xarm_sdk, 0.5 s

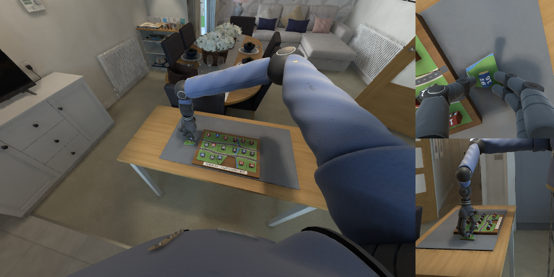R 739 100 45, 0 0 -100, 68 73 0, 34, tips 0 -29 177, 15 28 178, -15 27 178. Base. Camera 135 -4 770, 63 -1 -77, -2 -100 0
arm.set_servo_cartesian([738.9, 99.7, 45.2, 180.0, 0.0, 136.9])
arm.set_gripper_position(190)
arm.move_thumb(0.0, -29.0, 176.5)
arm.move_index(15.2, 28.0, 178.1)
arm.move_middle(-15.2, 27.2, 177.8)
base.move(0.0, 0.0, 0.0)

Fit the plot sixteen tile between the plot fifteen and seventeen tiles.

arm.set_servo_cartesian([738.8, 100.0, 43.0, 179.9, 0.0, 136.8])
arm.set_gripper_position(136)
arm.move_thumb(0.0, -24.5, 176.5)
arm.move_index(15.2, 23.5, 178.1)
arm.move_middle(-15.2, 23.2, 177.8)
